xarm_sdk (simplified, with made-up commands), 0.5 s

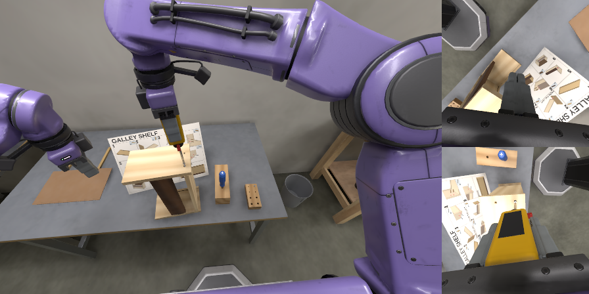R 433 90 502, 1 -1 -100, -97 -22 -1, 46. L 406 346 385, 1 0 -100, 80 60 1, 0. Base. Camera 126 -7 763, 67 -5 -74, -8 -100 0
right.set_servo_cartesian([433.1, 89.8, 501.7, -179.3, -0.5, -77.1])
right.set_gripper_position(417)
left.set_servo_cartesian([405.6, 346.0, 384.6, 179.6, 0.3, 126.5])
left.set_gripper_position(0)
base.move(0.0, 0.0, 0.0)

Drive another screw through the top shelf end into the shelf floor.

right.set_servo_cartesian([434.5, 91.2, 488.3, -180.1, -0.4, -77.2])
right.set_gripper_position(327)
left.set_servo_cartesian([407.8, 346.7, 384.0, 179.8, 0.2, 126.5])
left.set_gripper_position(45)
